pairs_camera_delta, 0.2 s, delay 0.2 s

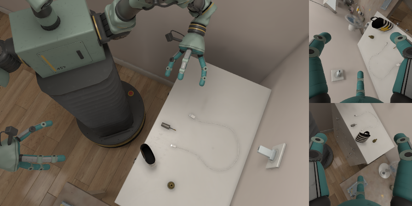R -314 141 727, 76 1 65, 23 93 -28, 142, tips 0 -82 147, 71 41 147, -71 41 147. L 101 -90 838, -26 96 11, -69 -27 67, 132, tips 0 74 147, 64 -37 147, -64 -37 147. Camera 1111, -1 -32 -95

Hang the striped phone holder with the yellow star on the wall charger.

R: position x=+0 y=+0 z=+0 rotation rx=-0.1 ry=+0.0 rz=+0.0 | L: position x=-14 y=+60 z=+31 rotation rx=-2.1 ry=+17.2 rz=+12.6 grip=-1 thumb thumb_x=+0 thumb_y=-1 thumb_z=+0 index index_x=+0 index_y=+0 index_z=+0 middle middle_x=+0 middle_y=+0 middle_z=+0
